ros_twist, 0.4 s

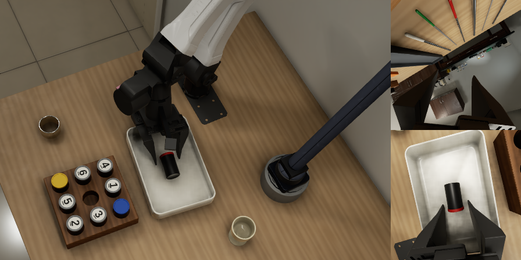R 213 -156 22, 7 38 -92, 99 -14 1, 51. L 354 295 112, 89 -4 -46, 34 73 59, 75. Camera 525 264 1125, -32 -36 -88, -88 46 13

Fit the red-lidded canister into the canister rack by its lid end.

right_twist: {linear: {x: 0.004, y: 0.001, z: -0.001}, angular: {x: 0.00, y: -0.01, z: 0.00}}
right_gripper: {position: 0.022}
left_twist: {linear: {x: 0.000, y: 0.000, z: 0.000}, angular: {x: 0.00, y: 0.00, z: 0.00}}
left_gripper: {position: 0.075}
